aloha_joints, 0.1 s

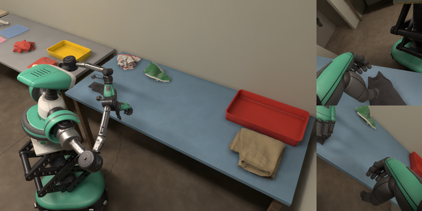R joints 85 85 -43 134 91 -76 25, 448 -231 168, -1 0 -100, 90 43 -1, 40, tips 15 19 124, 21 74 125, 4 75 126, -12 75 122, -28 77 109. L joints 109 42 -89 103 121 -76 -55, 449 54 66, -4 10 -99, 41 91 7, 55, tips 15 -12 124, 21 -81 125, 4 -82 125, -12 -82 122, -27 -84 109. Torso joints 125. Base. Camera 78 -1316 1296, 37 63 -68, 85 -53 -3
[1.897, 0.739, -1.549, 1.801, 2.114, -1.328, -0.963, 0.57, 0.015, -0.012, 0.124, 0.021, -0.081, 0.125, 0.004, -0.082, 0.125, -0.012, -0.082, 0.122, -0.027, -0.084, 0.109, 1.481, 1.475, -0.751, 2.332, 1.590, -1.322, 0.433, 0.42, 0.015, 0.019, 0.124, 0.021, 0.074, 0.125, 0.004, 0.075, 0.126, -0.012, 0.075, 0.122, -0.028, 0.077, 0.109, 0.125, 0.000, 0.000, 0.000]

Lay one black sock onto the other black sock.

[1.851, 0.728, -1.567, 1.805, 2.072, -1.285, -0.970, 0.57, 0.015, -0.012, 0.124, 0.021, -0.082, 0.125, 0.004, -0.082, 0.125, -0.012, -0.082, 0.122, -0.027, -0.084, 0.109, 1.480, 1.475, -0.752, 2.331, 1.590, -1.321, 0.432, 0.42, 0.015, 0.018, 0.125, 0.021, 0.074, 0.125, 0.004, 0.075, 0.126, -0.012, 0.075, 0.122, -0.028, 0.077, 0.109, 0.125, 0.000, 0.000, 0.000]
